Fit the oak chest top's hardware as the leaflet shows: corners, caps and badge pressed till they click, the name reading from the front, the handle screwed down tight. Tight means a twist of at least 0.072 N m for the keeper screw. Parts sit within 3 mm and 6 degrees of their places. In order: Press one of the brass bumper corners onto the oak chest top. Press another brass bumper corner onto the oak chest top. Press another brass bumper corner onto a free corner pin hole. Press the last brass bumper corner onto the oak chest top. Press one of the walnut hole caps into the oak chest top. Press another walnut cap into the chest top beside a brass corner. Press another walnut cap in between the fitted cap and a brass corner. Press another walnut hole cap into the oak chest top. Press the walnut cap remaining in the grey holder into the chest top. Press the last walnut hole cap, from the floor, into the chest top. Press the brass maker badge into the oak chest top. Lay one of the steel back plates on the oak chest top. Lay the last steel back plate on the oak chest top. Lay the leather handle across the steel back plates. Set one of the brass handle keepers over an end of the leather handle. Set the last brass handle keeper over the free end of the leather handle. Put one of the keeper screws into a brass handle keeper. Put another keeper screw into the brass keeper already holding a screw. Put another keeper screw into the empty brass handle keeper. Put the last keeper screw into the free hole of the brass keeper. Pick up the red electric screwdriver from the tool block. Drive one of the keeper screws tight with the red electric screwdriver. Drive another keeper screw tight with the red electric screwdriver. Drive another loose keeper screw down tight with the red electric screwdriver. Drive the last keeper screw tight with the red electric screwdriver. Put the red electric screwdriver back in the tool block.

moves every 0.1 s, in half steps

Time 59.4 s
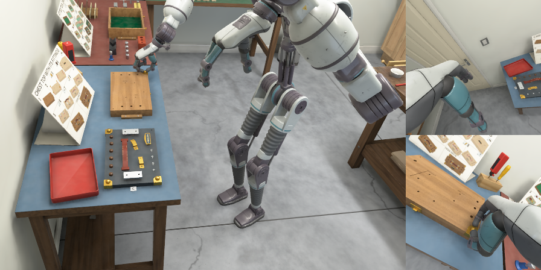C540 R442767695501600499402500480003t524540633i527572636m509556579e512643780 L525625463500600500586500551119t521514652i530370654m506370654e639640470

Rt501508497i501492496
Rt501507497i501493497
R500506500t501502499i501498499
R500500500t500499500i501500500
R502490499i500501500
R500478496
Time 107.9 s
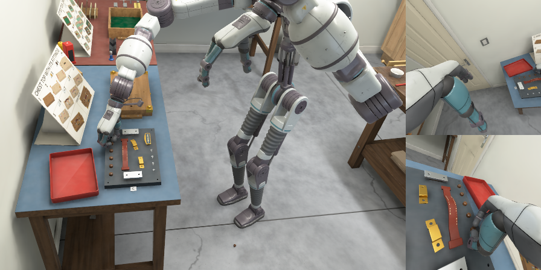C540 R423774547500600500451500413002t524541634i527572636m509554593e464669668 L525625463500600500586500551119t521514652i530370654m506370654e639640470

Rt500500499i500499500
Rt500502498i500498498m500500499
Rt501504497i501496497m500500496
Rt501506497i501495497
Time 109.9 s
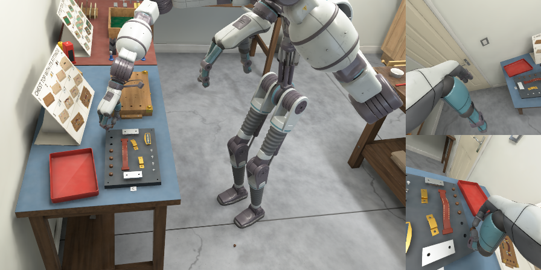C540 R422758562500600500451500413002t524541633i527571635m509555579e461659686 L525625463500600500586500551119t521514652i530370654m506370654e639640470

R490502615e507480599
R489500613e510482598
R490502615e516484595
R490502615e519484592
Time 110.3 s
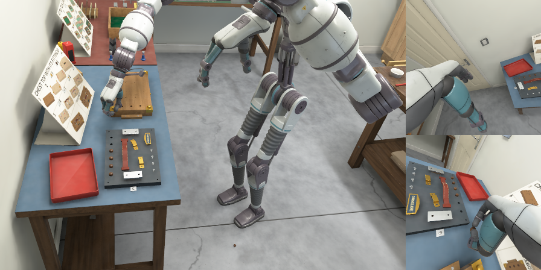C540 R420759586500600500451500413002t524541633i527571635m509555579e463655706 L525625463500600500586500551119t521514652i530370654m506370654e639640470

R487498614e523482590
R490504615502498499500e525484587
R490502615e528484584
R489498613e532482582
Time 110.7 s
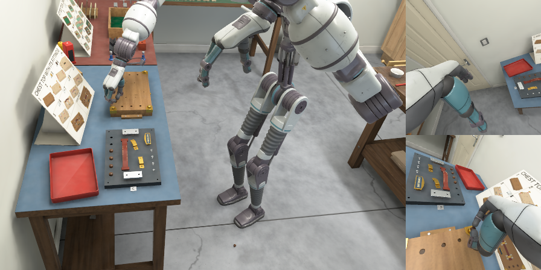C540 R417758610499600500451500413002t524541633i527571635m509555579e469652726 L525625463500600500586500551119t521514652i530370654m506370654e639640470

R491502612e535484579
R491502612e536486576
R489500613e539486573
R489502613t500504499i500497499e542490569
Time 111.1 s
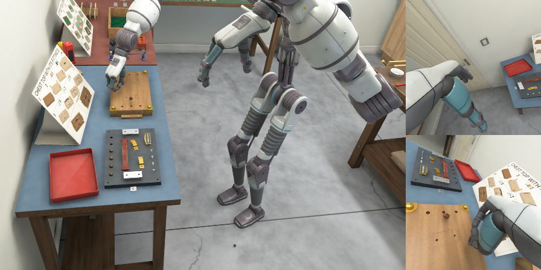C540 R415759634499600500452500413000t525546631i528565633m509555579e477649742 L525625463500600500586500551119t521514652i530370654m506370654e639640470

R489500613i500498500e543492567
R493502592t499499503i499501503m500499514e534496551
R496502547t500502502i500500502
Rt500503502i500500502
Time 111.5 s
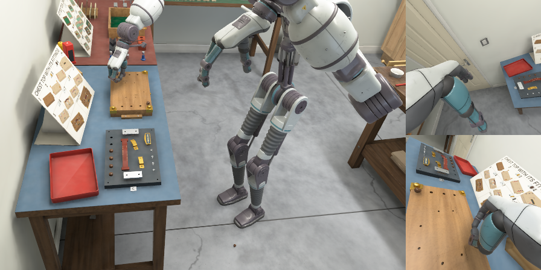C540 R414759653499600500451499413000t524546633i528566635m509554590e484648753 L525625464500600500586500551119t521514652i530370654m506370654e639640470

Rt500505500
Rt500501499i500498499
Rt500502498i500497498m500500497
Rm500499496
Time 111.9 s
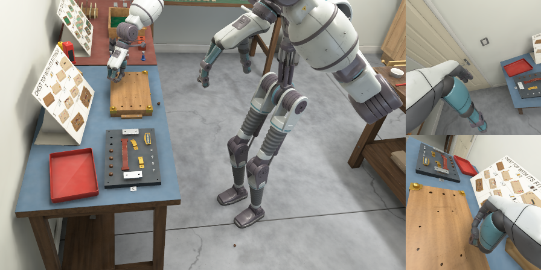C540 R414759652500600500451500413000t524548633i528565635m509554592e484648753 L525625463500600500586500551119t521514652i530370654m506370654e639640470

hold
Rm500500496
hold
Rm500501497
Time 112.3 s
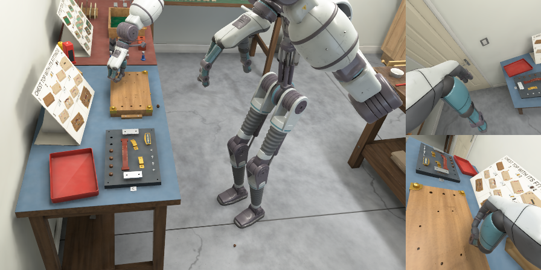C540 R414759652500600500451500413000t524549633i528565635m509554587e484648753 L525625463500600500586500551119t521514652i530370654m506370654e639640470

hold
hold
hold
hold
